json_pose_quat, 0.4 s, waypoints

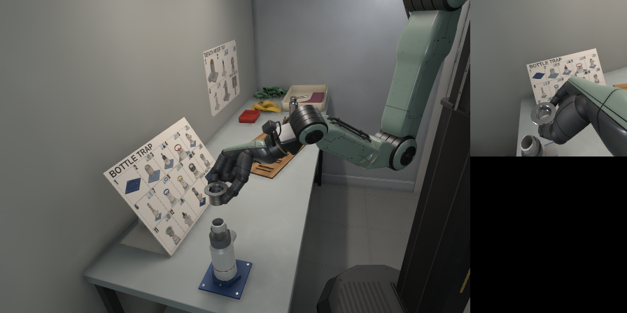R 604 217 223, 51 49 -71, 69 -72 0, 19, tips 19 30 149, 20 82 150, 8 54 76, -13 52 67. Base. Camera 487 779 617, 11 -88 -47, -99 -7 -10
{"arm": {"position": [0.604, 0.217, 0.223], "rotation": [0.142, -0.858, -0.343, -0.355], "gripper": 0.019, "thumb": [0.019, 0.030, 0.149], "index": [0.020, 0.082, 0.150], "middle": [0.008, 0.054, 0.076], "ring": [-0.013, 0.052, 0.067]}, "base": [0.000, 0.000, 0.000]}

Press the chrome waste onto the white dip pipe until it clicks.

{"arm": {"position": [0.599, 0.273, 0.221], "rotation": [0.157, -0.843, -0.376, -0.352], "gripper": 0.003, "thumb": [0.022, 0.055, 0.142], "index": [0.024, 0.058, 0.142], "middle": [0.008, 0.053, 0.077], "ring": [-0.013, 0.051, 0.068]}}
